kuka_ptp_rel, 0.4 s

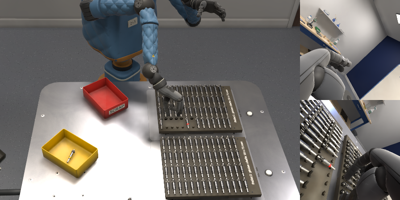R joints 120 -12 143 84 120 39 47, 673 -354 119, 28 -29 -91, 87 49 12, 15, tips 17 25 124, 25 68 125, 6 44 75, -13 40 66. L joints 40 20 -31 139 -6 -74 118, 516 93 362, 66 -75 -2, -75 -65 -12, 96, tips 17 13 122, 29 -106 124, 6 -107 125, -18 -107 121. Torso joints 397. Camera 1407 -1407 1411, -46 56 -69, 75 67 4

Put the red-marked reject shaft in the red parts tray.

R: PTP_REL {A1 -6.06, A2 -2.21, A3 2.98, A4 -10.64, A5 -1.14, A6 -7.43, A7 4.27}
L: PTP_REL {A1 0.04, A2 -0.04, A3 -0.04, A4 0.03, A5 -0.03, A6 -0.07, A7 -0.02}
